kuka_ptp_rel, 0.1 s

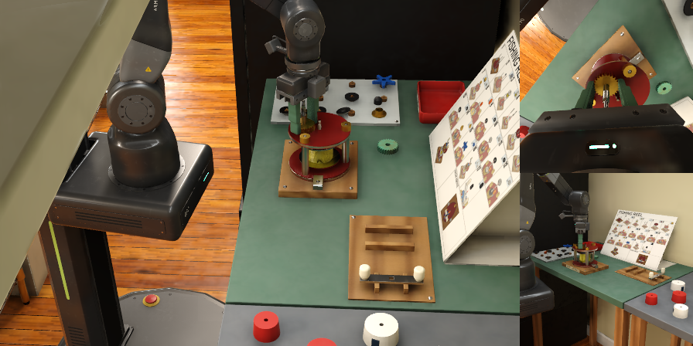R joints -22 18 111 0 51 51, 393 65 114, 0 0 -100, 47 88 0, 41. Torso joints 464. Base. Camera 729 -1367 1041, -24 78 -58, 96 26 -4

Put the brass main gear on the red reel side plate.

GRIP(56.2)
